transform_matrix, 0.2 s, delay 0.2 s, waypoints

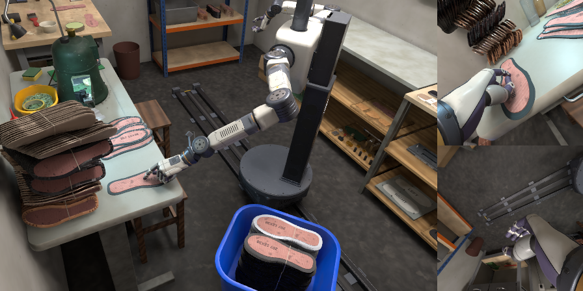R 460 -566 885, 92 -23 -31, -30 7 -95, 21, tips 15 29 124, 21 64 125, 3 65 125, -12 65 122, -28 67 109. L 281 809 743, 25 19 -95, -64 -70 -31, 0, tips 33 -78 95, 29 -110 121, 5 -40 64, -10 -38 59, -22 -37 54. Base. Camera -265 1539 1706, 30 -70 -65, -89 -45 6
right matrix: -0.239 -0.304 0.922 0.460 -0.971 0.071 -0.228 -0.566 0.003 -0.950 -0.312 0.885; gripper: 0.021; thumb: 0.015 0.029 0.124; index: 0.021 0.064 0.125; middle: 0.003 0.065 0.125; ring: -0.012 0.065 0.122; little: -0.028 0.067 0.109
left matrix: 0.725 -0.643 0.247 0.281 -0.687 -0.701 0.191 0.809 0.050 -0.308 -0.950 0.743; gripper: 0.000; thumb: 0.033 -0.078 0.095; index: 0.029 -0.110 0.121; middle: 0.005 -0.040 0.064; ring: -0.010 -0.038 0.059; little: -0.022 -0.037 0.054
base: 0.000 0.000 0.000

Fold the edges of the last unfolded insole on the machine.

right matrix: -0.245 -0.308 0.919 0.460 -0.970 0.074 -0.233 -0.567 0.003 -0.949 -0.316 0.884; gripper: 0.022; index: 0.021 0.065 0.125; middle: 0.003 0.064 0.125
left matrix: 0.732 -0.636 0.246 0.281 -0.680 -0.707 0.196 0.809 0.049 -0.311 -0.949 0.739; middle: 0.005 -0.040 0.065; ring: -0.010 -0.037 0.058
